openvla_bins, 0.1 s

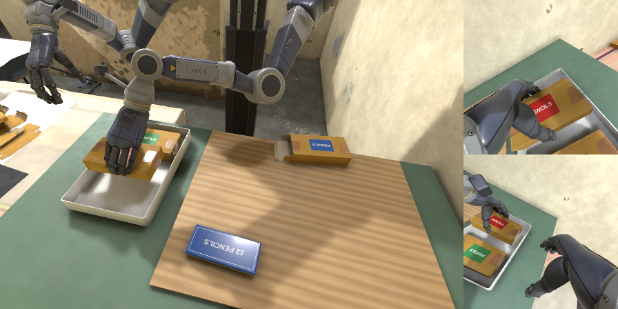R -453 -184 637, 23 70 68, -20 71 -67, 92, tips 14 -7 124, 21 100 126, 4 100 126, -13 100 122, -28 100 104. L -282 0 600, -24 60 76, 24 -72 65, 86, tips 16 3 124, 21 -97 125, 4 -98 125, -13 -97 121, -27 -99 105. Base. Camera 547, 3 -68 -74

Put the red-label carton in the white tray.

128 128 128 128 128 128 244 128 128 128 128 128 128 128 128 128 128 128 128 128 128 128 128 134 135 128 128 128 187 128 128 128 128 128 128 128 128 128 128 128 128 128 128 128 128 128 128
